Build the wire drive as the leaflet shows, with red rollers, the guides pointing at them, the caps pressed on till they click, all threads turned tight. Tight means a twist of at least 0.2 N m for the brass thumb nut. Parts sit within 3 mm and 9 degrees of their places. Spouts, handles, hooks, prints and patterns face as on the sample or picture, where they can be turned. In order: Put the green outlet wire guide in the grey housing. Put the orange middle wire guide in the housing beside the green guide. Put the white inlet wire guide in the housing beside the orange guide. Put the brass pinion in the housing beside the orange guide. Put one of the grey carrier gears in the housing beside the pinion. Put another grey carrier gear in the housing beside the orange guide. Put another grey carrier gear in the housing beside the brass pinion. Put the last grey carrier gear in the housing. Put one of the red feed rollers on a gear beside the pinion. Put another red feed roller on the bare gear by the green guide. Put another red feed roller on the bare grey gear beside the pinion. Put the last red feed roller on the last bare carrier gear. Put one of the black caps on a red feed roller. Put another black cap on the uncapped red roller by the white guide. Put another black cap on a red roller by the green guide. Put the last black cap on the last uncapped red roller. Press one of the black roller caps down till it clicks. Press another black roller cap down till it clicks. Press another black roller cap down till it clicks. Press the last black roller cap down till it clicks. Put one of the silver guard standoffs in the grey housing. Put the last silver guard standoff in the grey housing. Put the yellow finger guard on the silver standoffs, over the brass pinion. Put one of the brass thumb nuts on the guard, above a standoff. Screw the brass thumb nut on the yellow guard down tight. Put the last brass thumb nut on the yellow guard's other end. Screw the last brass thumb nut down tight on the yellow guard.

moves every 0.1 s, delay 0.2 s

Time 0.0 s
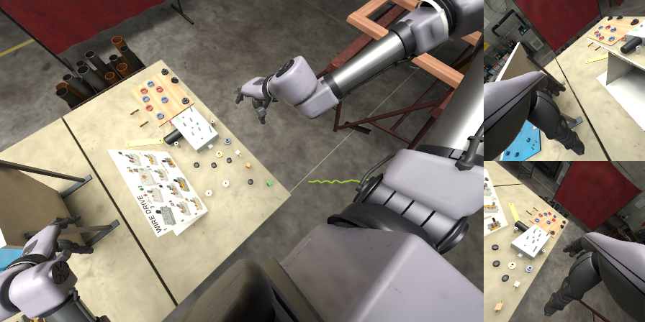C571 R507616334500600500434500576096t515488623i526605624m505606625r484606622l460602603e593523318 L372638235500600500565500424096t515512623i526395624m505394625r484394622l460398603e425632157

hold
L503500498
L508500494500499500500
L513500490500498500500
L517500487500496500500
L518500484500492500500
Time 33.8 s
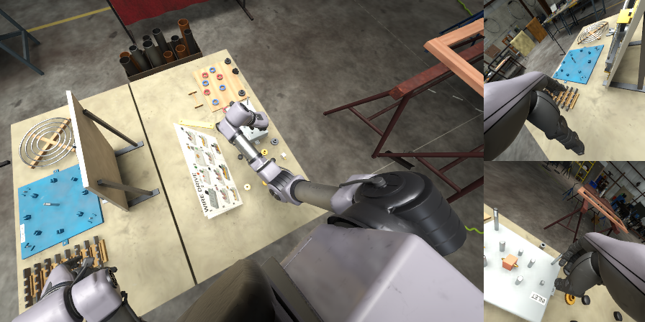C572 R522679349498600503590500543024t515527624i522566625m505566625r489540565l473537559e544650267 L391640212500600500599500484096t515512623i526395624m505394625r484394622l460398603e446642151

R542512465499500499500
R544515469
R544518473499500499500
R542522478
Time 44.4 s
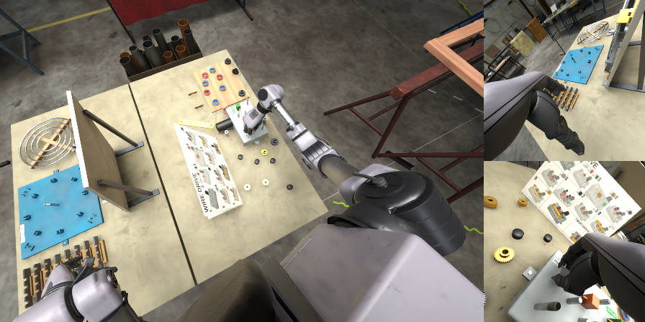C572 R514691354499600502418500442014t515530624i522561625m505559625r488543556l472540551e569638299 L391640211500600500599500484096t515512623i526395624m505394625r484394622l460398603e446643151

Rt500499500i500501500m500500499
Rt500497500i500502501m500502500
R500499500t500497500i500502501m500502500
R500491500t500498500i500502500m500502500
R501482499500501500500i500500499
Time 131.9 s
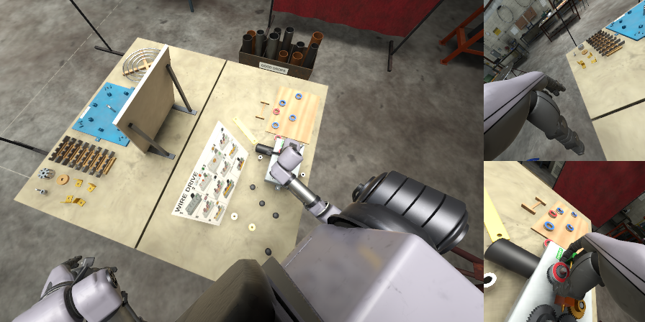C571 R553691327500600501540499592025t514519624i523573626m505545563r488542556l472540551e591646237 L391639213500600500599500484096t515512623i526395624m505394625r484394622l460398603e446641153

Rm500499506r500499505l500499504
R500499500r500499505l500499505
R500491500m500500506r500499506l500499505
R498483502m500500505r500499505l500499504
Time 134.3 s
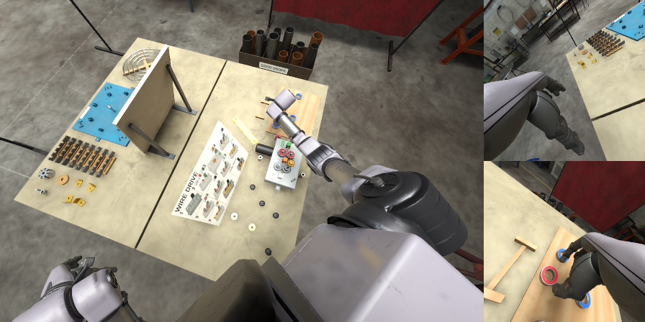C571 R556697397500600500540500592028t514517624i523576626m505543574r489540566l473537559e574639297 L391639213500600500599500484096t515512623i526395624m505394625r484394622l460398603e446641153

R499502500t500498500i500502500
R496509500t500496500i500504500
R493517500499499500500
R493519500t501498500
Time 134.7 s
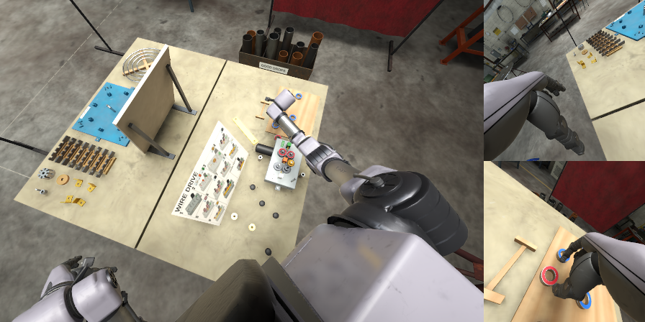C572 R555699395500600501540499592029t514516624i523577626m505543574r489540566l473537559e572640295 L390640212500600500599500483096t515512623i526395624m505394625r484394622l460398603e445643152

R497514500500500500500
R500509500
R500506500
hold
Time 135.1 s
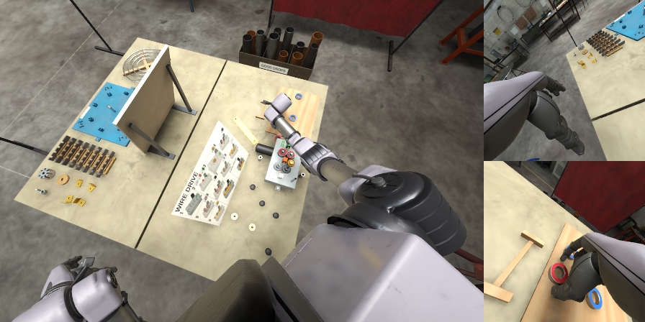C572 R554705395500600500540500592033t515513624i523580626m505543574r489540566l473537559e568640296 L390640212500600500599500483096t515512623i526395624m505394625r484394622l460398603e445643152

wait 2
Rt500502500i500498500
Rt500506500i500495500
hold
Ri500495500
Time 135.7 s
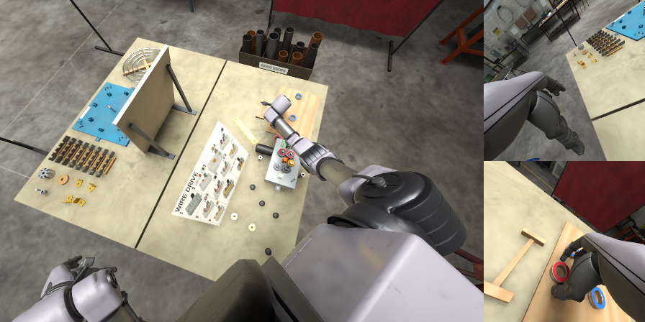C571 R553705397500600500539500592030t515515624i523578626m505543574r489540566l473537559e568639298 L391639213500600500599500484096t515512623i526395624m505394625r484394622l460398603e446641153

Rt500503500i500495500
Rt500503500i500495500
Rt500504500i500494500
Rt500499500i500497500
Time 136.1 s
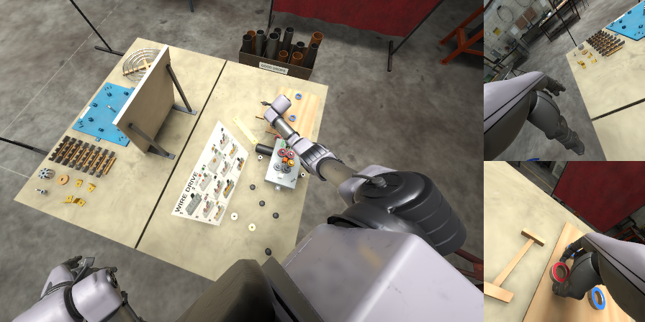C571 R553705398500600500539500592023t515520624i523573626m505543574r489540566l473537559e568639298 L391639213500600500599500484096t515512623i526395624m505394625r484394622l460398603e446641153

Rt500504500i499495499m500500499r500500499
Rt500509498i499491497m500500497r500500497l500500498
R500499499t501514497i499487496
R500491499i499488497m500500497r500500497l500500497
R500480498t502513497i499488497m500500497r500500497
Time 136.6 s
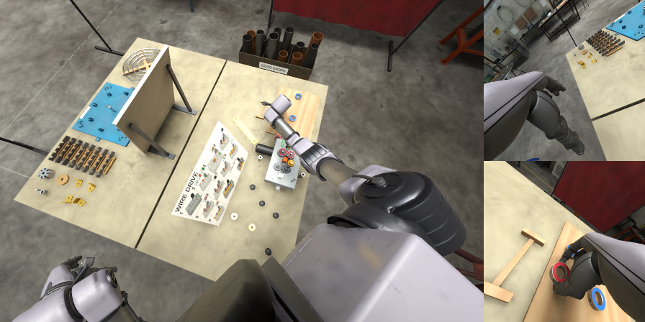C571 R553705397500600500539500592021t514521624i523570625m505543572r489540564l473537558e568639298 L391639213500600500599500484096t515512623i526395624m505394625r484394622l460398603e446641153

R499470489500498500500m500500497l500500498
R498465477500497500500t503513498m500500497r500500497l500500498
R497467464500496500500
R495471457500496500500m500500497r500501497l500501498
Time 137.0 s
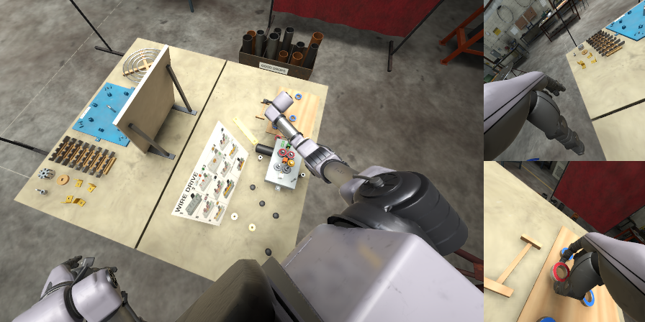C571 R553694392500600500537500593021t514521624i523571625m505544568r489540560l473537555e576641294 L391639213500600500599500484096t515512623i526395624m505394625r484394622l460398603e446641153

R494476451499496500500
R494481448499496500500m500500497r500501498l500501498
R494485446499496500500
R494487446499496500500
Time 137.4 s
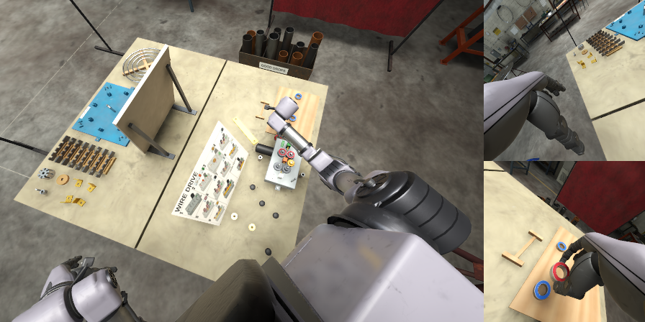C571 R551683373500600501532499595021t515521624i523570625m505544565r488541557l473539553e588643281 L391639213500600500599500484096t515512623i526395624m505394625r484394622l460398603e446641153

R494489449499496500500m500501499r500501499l500501499
R494492454499496500500
R496495465499496500500
R497497475
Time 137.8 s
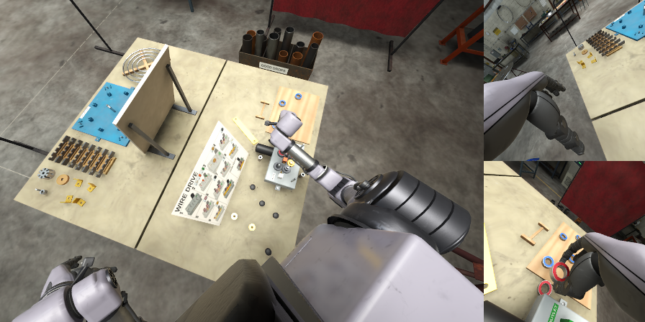C572 R548680350501600501527499596021t515521624i523570625m505544563r488542556l472539552e593647263 L390640212500600500599500483096t515512623i526395624m505394625r484394622l460398603e445643152

R499499488
R499500496500499501500
hold
hold
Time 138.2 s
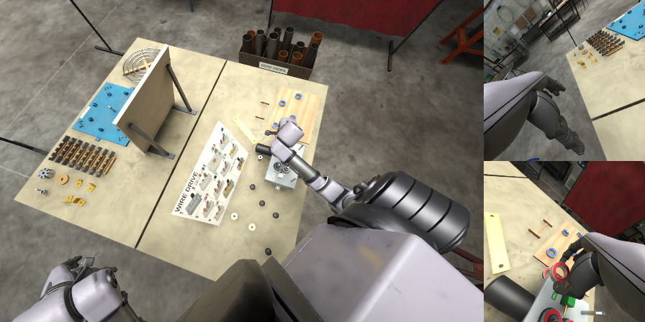C572 R547679343500600500525500597021t515521624i523570625m505545563r488543556l472540551e593648257 L390640212500600500599500483096t515512623i526395624m505394625r484394622l460398603e445643152

B500501499
B500506490
B499517473
B499529454
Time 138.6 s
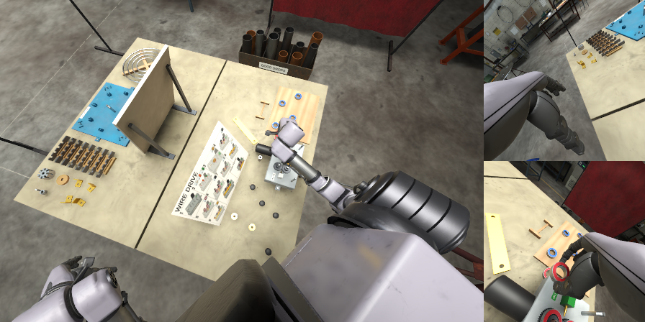C572 R548679343500600500525500597021t515521624i523571625m505545563r488543556l472540551e593647256 L390640213500600500598500482096t515512623i526395624m505394625r484394622l460398603e444643152

B499537442
B499539437
B499538440
B499531450
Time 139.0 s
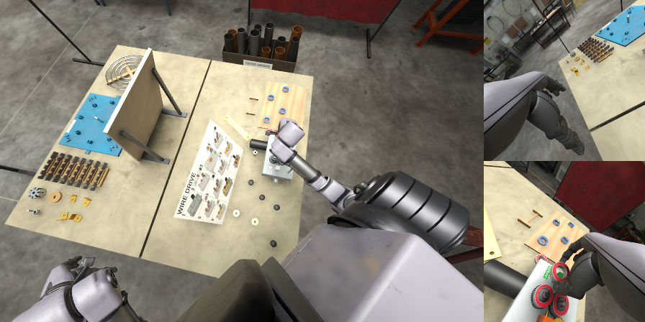C572 R549676340500600500529500596021t515521624i523571625m505545563r488543556l472540551e591644252 L386637216500600500598500478096t515512623i526395624m505394625r484394622l460398603e438639154

B499521467
B499508486
hold
hold
